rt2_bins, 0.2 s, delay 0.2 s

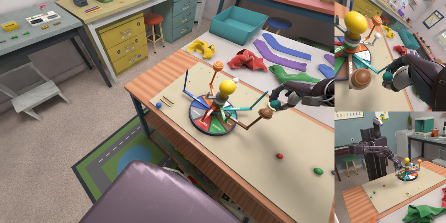R 511 -104 173, 0 0 -100, 82 58 0, 21, tips 12 22 104, 20 55 105, 6 56 105, -8 34 48, -18 35 43. Base. Camera 106 39 507, 43 32 -85, 59 -80 0

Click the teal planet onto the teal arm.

0 140 136 131 128 128 121 236 128 128 128 128 128 128 128 128 128 128 128 128 128 128 127 128 128 128
